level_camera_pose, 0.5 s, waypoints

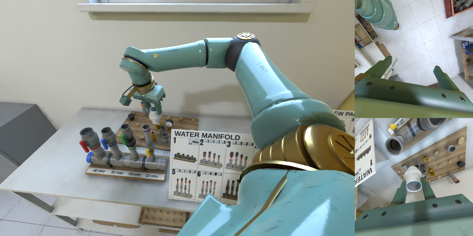R -92 337 450, 12 97 23, -91 1 42, 36. L -521 108 -387, 0 100 0, -70 0 -72, 110. Base. Head -46 40. Camera 637, 0 64 77, 100 0 0
R477584362512597523409501542036 L370527153500600500430500428110 B500500500 E500500

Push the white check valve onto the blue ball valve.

R448569353498597526400501491000
